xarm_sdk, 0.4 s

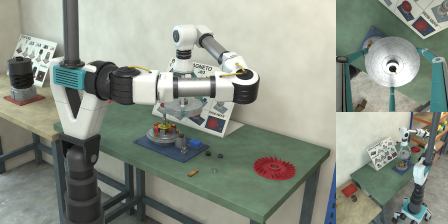R 373 -241 176, 0 -1 -100, -3 -100 1, 150, tips 0 -80 199, 70 42 200, -71 42 200. Base. Camera -994 -1008 791, 79 48 -38, 53 -85 1
arm.set_servo_cartesian([373.3, -240.6, 176.3, 179.7, -0.2, -1.7])
arm.set_gripper_position(727)
arm.move_thumb(0.0, -79.5, 199.1)
arm.move_index(70.1, 41.7, 200.3)
arm.move_middle(-70.9, 41.9, 200.2)
base.move(0.0, 0.0, 0.0)

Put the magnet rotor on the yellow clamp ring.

arm.set_servo_cartesian([342.5, -171.3, 167.0, 179.9, 0.0, 17.3])
arm.set_gripper_position(656)
arm.move_thumb(0.0, -41.1, 200.5)
arm.move_index(23.1, 10.8, 200.2)
arm.move_middle(-24.8, 12.1, 201.2)
base.move(0.2, 0.0, 0.0)
